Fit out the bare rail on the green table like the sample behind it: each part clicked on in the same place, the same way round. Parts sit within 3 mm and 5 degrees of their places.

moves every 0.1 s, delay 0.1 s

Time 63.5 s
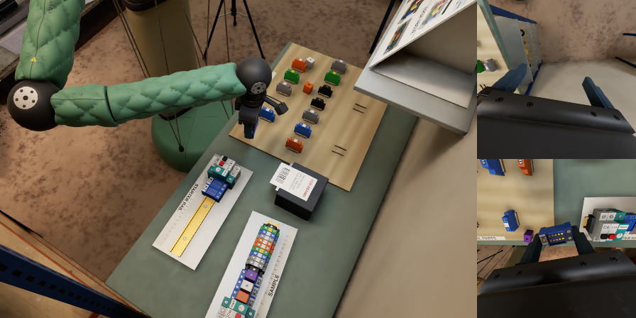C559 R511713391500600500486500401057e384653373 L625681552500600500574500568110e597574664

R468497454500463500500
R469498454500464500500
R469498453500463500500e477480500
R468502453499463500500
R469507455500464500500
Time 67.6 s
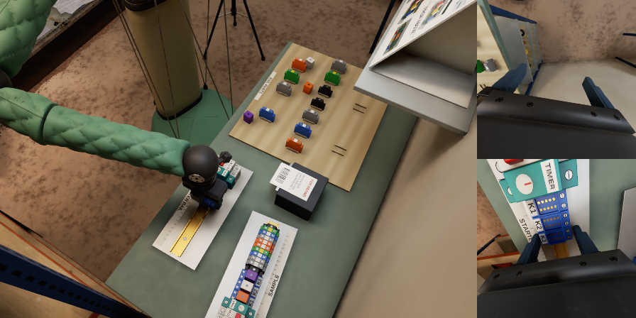C559 R483735347500600500588500453064e364646375 L625681552500600500574500568110e597574664

R500468502
R504456506
R510453513
R521466523
R531484532
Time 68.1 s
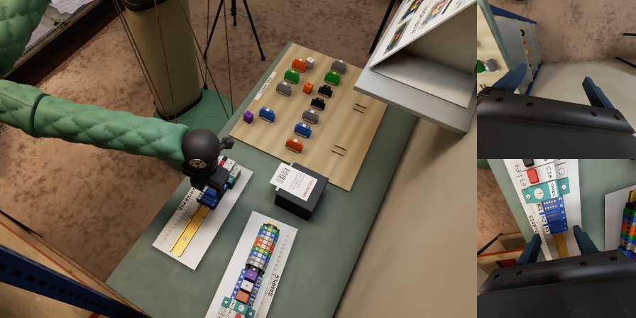C559 R487716351500600499588499453064e365640374 L625681552500600500574500568110e597573664

R537496537
R538500538
R538502539
R537502539e541514495
R537502540e543513496
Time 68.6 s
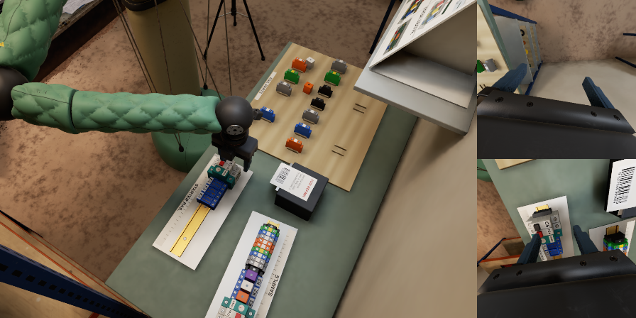C559 R505715369500600499588500453064e379645371 L626681552499600500574500568110e597574664

R537501539e545513497
R538501539
R538502538
R538502539
R537502539
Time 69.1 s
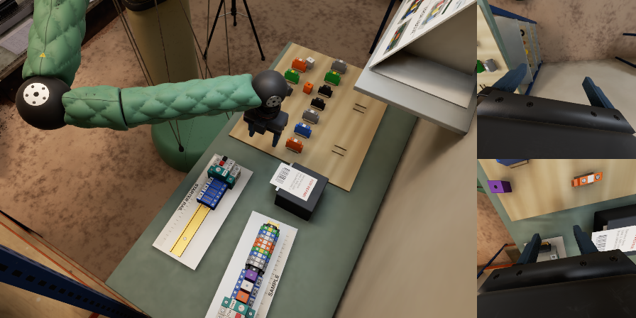C559 R526716390500600499588500453064e401652370 L625681552500600500574500568110e597573664

R538501539
R538501539
R537501539
R537502538
R538502540
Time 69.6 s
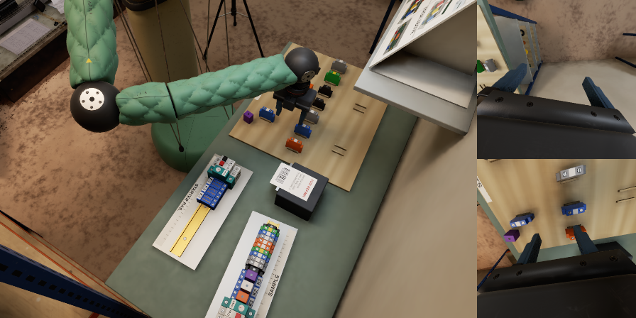C559 R547718411500600499588500453064e426659374 L625681552499600500574500568110e597573664

R537501538
R536501537
R534503536
R525508528
R516512518
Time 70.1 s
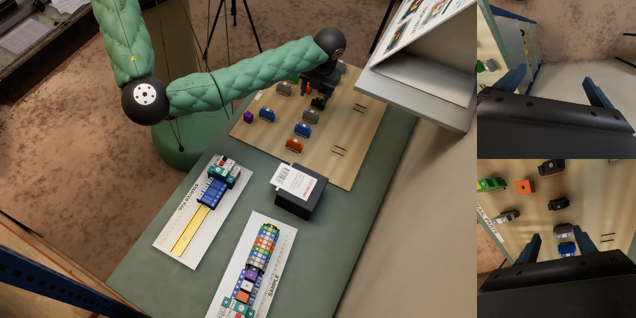C559 R567720432500600500588500453064e451664383 L626681552499600500574500568110e597573664

R508509509
hold
hold
hold
hold
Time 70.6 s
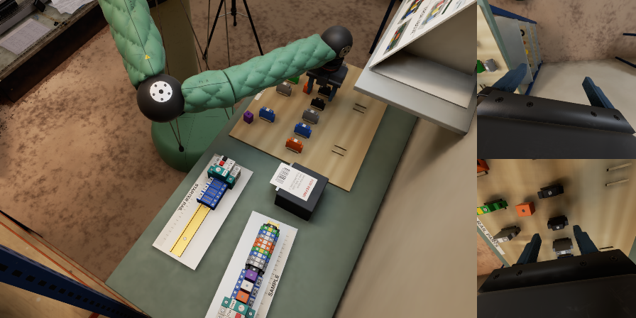C559 R572724437500600500588500453064e456666386 L625681552500600500574500568110e597573664

hold
R500512498
R500525496500501499500
R499529497
R499522499
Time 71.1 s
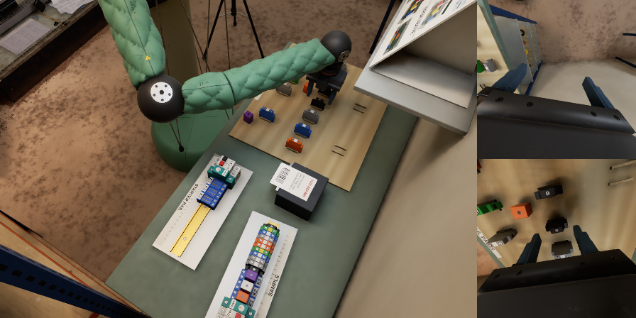C559 R573729436500600500588500452064e456668387 L625681552499600500574500568110e597573664

R499512500
R499503500
hold
R498498500500500500475
hold
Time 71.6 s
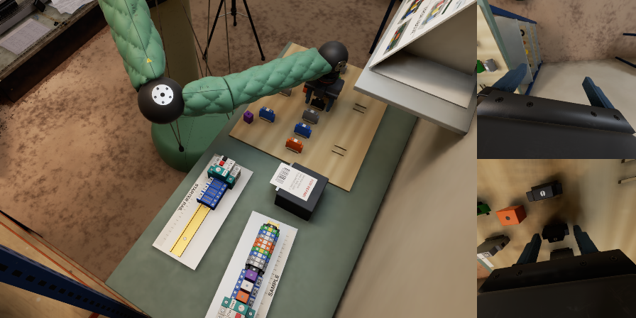C559 R573736436501600500588499452064e455671388 L625681552500600500574500568110e597573664

hold
hold
hold
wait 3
R499488500
R498476499
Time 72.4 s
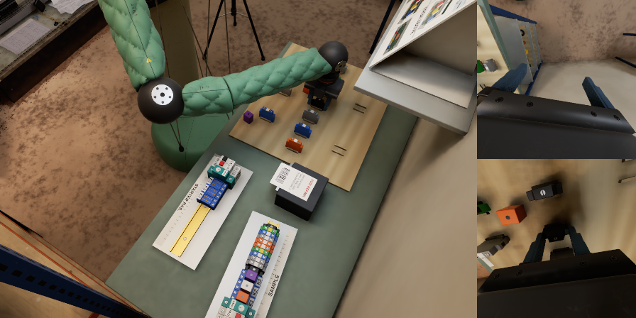C559 R573736436500600500588499452047e455670388 L625681552500600500574500568110e597573664

R492466493
R484465486
R474467476
R466475469
R462483465e463492485
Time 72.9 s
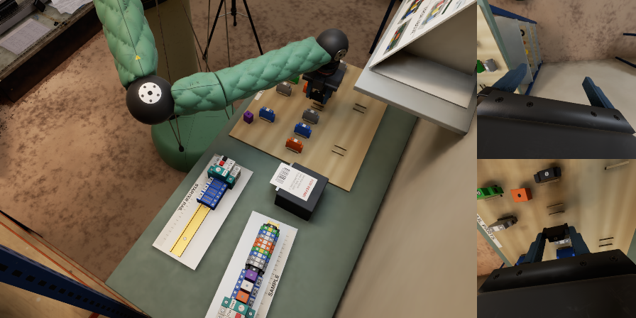C559 R565719428501600499588499452047e444661379 L625681552499600500574500568110e597573664

R461489462
R462493462
R462494463
R461497462
R461498462
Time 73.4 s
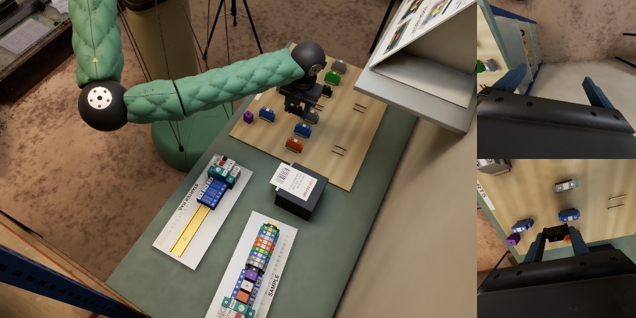C559 R545715407501600500588499452047e420656372 L625681552500600500574500568110e597573664

R461498462
R461497463
R461497463
R460498462
R460498461
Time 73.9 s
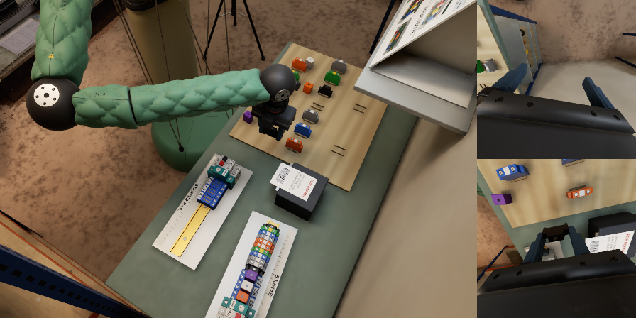C559 R525714387501600500588499452047e396650370 L625681552500600500574500568110e597573664

R461498462
R461497462
R461498462
R461499462
R461500462
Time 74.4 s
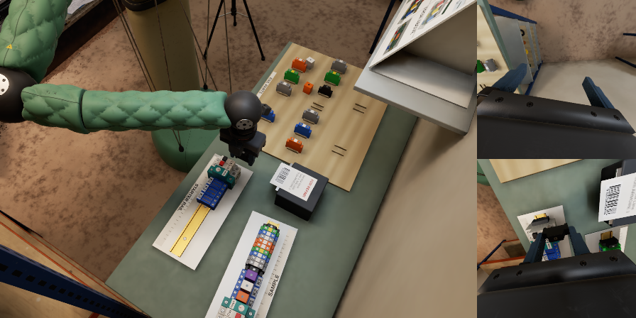C559 R506714368501600500588499452047e380645371 L625681552500600500574500568110e597573664

R460503461
R462506463
R464511465
R467516468e486496504
R476521478
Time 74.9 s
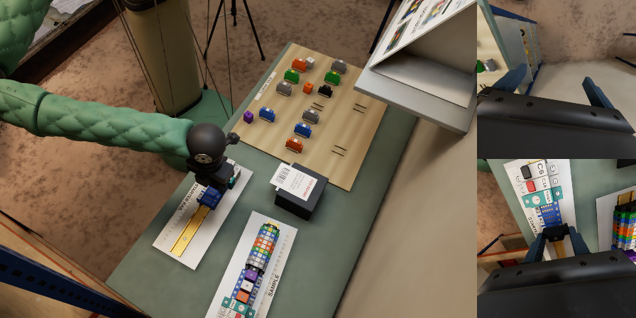C559 R485718346501600500588500452047e362640374 L625681552500600500574500568110e597574664

R486523487
R494515495
hold
hold
R499498501500499500500
